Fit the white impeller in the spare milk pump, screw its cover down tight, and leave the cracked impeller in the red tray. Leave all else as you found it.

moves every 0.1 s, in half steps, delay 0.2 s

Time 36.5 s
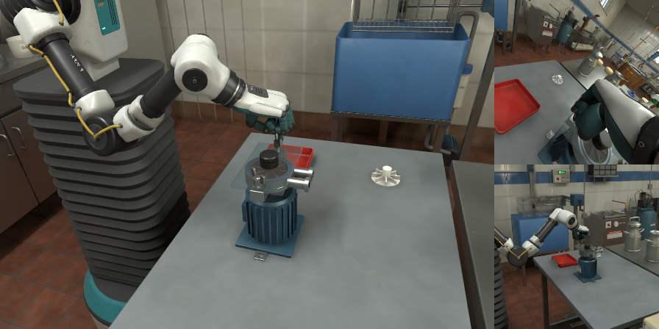C532 R508587419522597512597478503000t521544580i517551626m506543575r490540566l477539560e415589440

R483498479
R491496476i500499500
R501496473
R510496473
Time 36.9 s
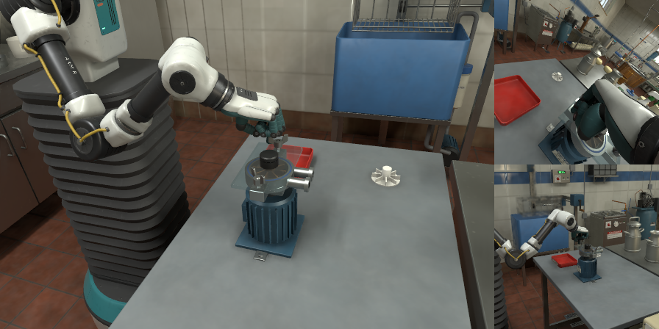C532 R504587415522597512597478503000t521544580i517549625m506543575r490540566l477539560e409589436

R517496481
R523496487
R517496494
hold
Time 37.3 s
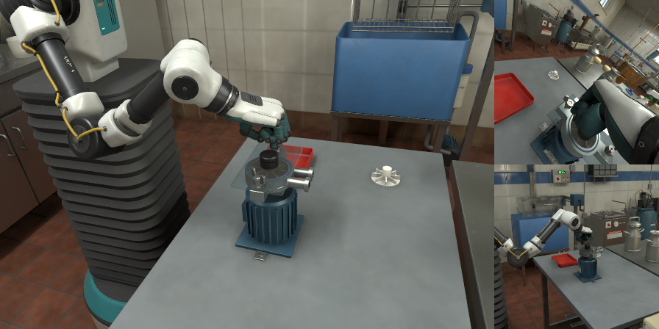C532 R507587410522597512597478503000t521544580i517547624m506543575r490540566l477539560e410586432

hold
R497462504
R497434499
R491436482498500496500
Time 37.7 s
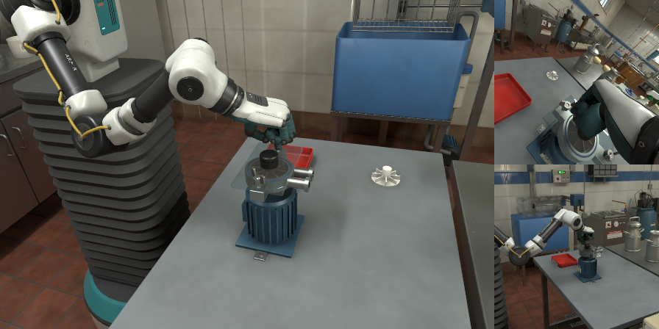C532 R508587409521597512597478503000t521544580i517547624m506543575r490540566l477539560e413585432

R479460461497500495500
R469476439497500495500
R463488427498500496500
R463498422500500500500
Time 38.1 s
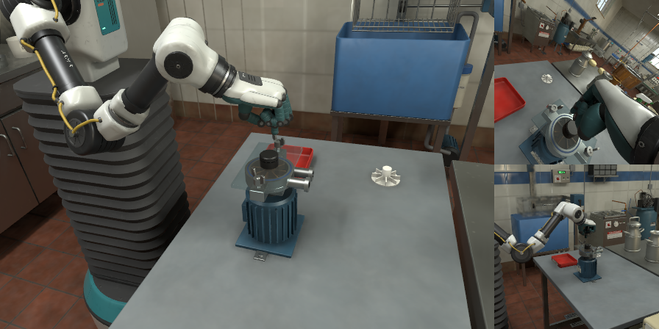C532 R506575403524596511597475504000t521544580i517547624m506543575r490540566l477539560e413580426

R467504430502500504500
R477508451503500505500
R487510473
R492506488
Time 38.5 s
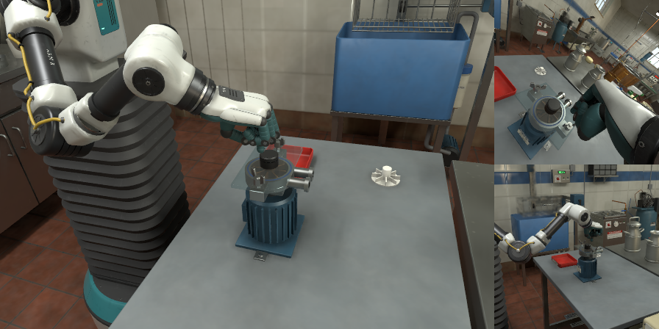C532 R498576386523597511597476504000t521544580i517547624m506543575r490540566l477539560e403574413

R494502496
hold
hold
hold
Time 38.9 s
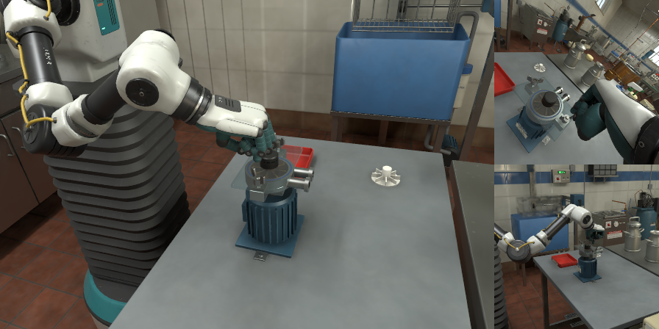C532 R497578384522597512597477503000t521544580i517547624m506543575r490540566l477539560e401572411

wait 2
R504516518
R507536530
R507544523501500502500
R501538511
R487520506
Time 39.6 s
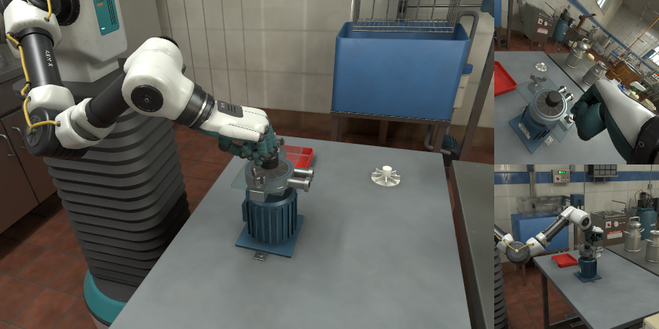C532 R498582386522597512597477503000t521544580i517547624m506543575r490540566l477539560e401575414

R476504505
R472496498
R473496490
R480496481
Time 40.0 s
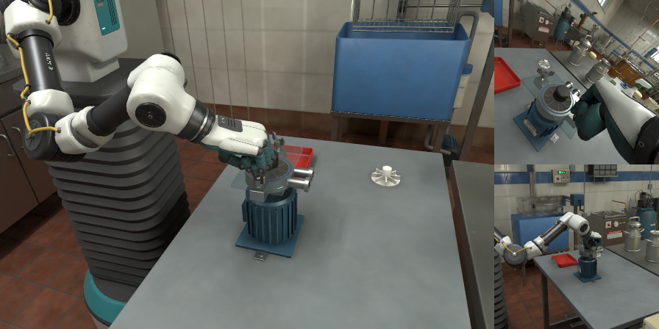C532 R495588388522597512597478503000t521544580i517549625m506543575r490540566l477539560e395577413

R490496474
R499496470i500498499
R508496470
R517496474
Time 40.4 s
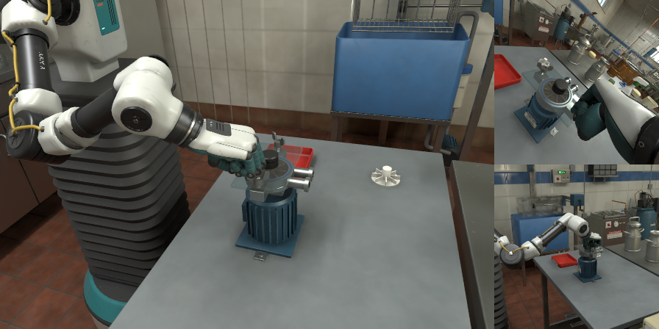C532 R492588384522597512597478503000t521544580i517548625m506543575r490540566l477539560e393575411

R523496483i500501500
R526496494
R528496507
R524494517i499503501
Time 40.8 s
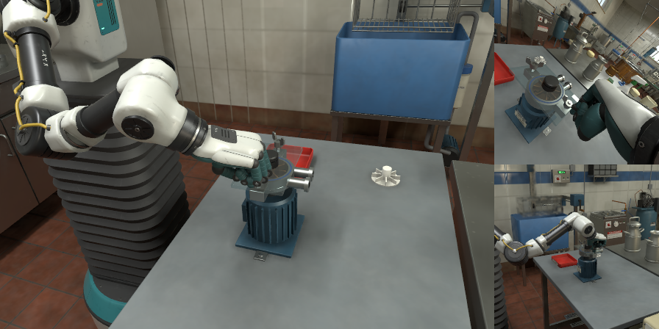C532 R495588378521597512597478503000t521543580i518544623m506543575r490540566l477539560e399573411

R519496526i499504502
R509496533i499505502
R499496540i499505502
R488496539i499505501
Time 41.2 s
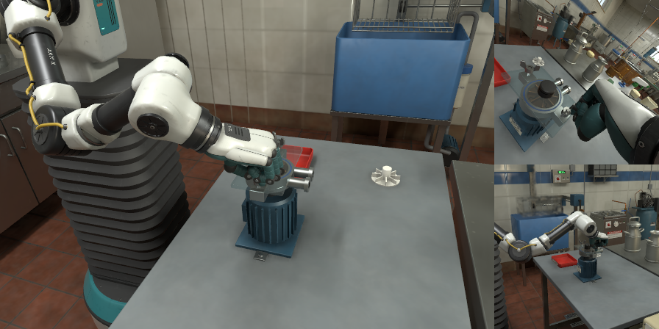C532 R500588380521597512597478503000t521543580i518544623m506543575r490540566l477539560e404574414

R480496534
R473496522i500501500
R469496510i500501500
R471496498
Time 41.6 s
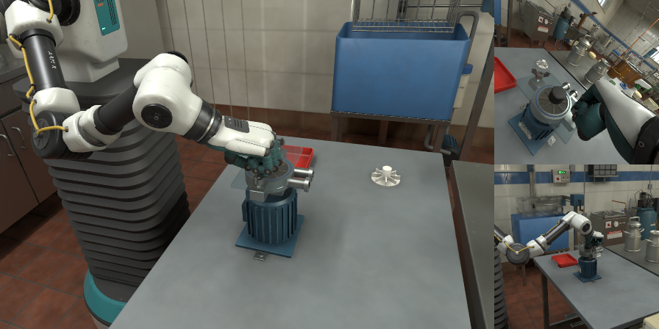C532 R499588387522597512597478503000t521544580i517550625m506543575r490540566l477539560e401577416

R474496488
R483496477
R491496471i500501500
R501496469
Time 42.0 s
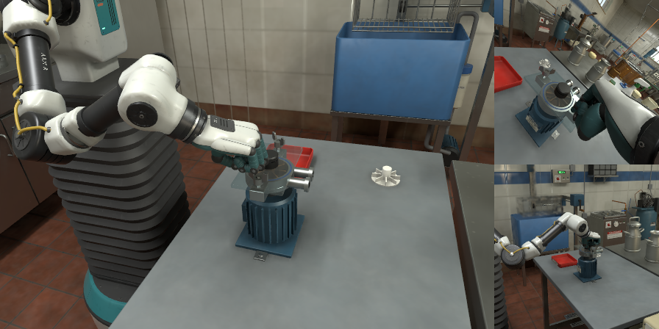C532 R493588387522597512597478503000t521544580i517550625m506543575r490540566l477539560e393576412

R509496472
R518496476i499504501
R525496484i499504501
R527496496
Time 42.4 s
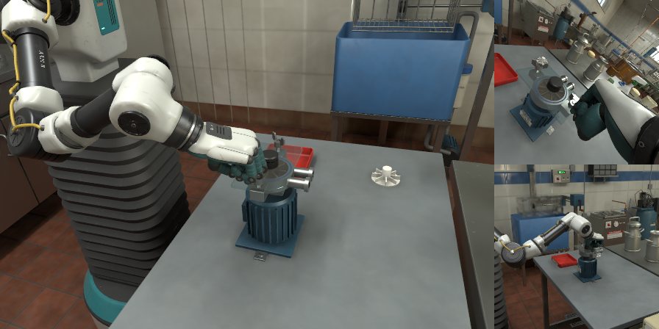C532 R493587381521597512597478503000t521544580i518546624m506543575r490540566l477539560e395573411

R527496510
R523496520
R517496527
R507496534
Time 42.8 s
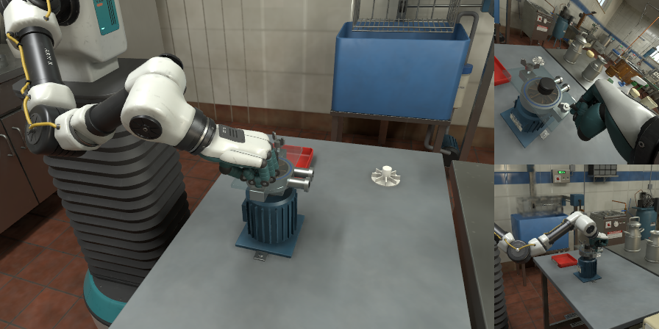C532 R498587378521597512597478503000t521544580i518545623m506543575r490540566l477539560e403573413

R498496538i499506502
R487496537i499506502
R478498533i499505501
R472496520i500501500
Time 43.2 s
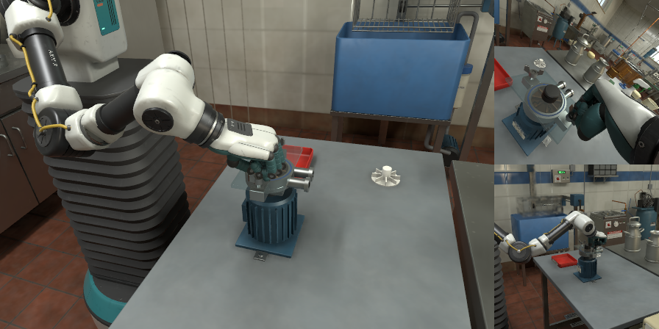C532 R500587384522597512597478503000t521544580i517548625m506543575r490540566l477539560e404575415

R469496510i500500499
R472496498i500499499
R479498488i500499499
R486496489i500499499
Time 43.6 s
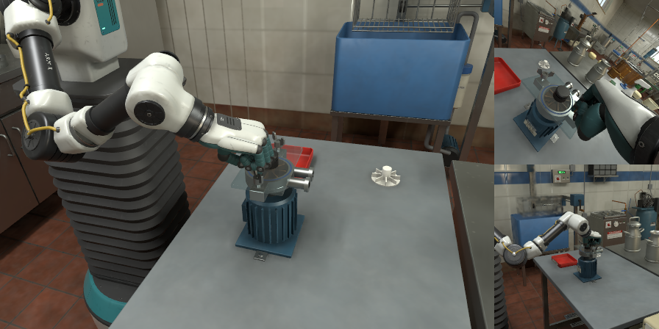C532 R496587388522597512597478503000t521544580i517552626m506543575r490540566l477539560e396577414

hold
R497496499
hold
Ri499503500
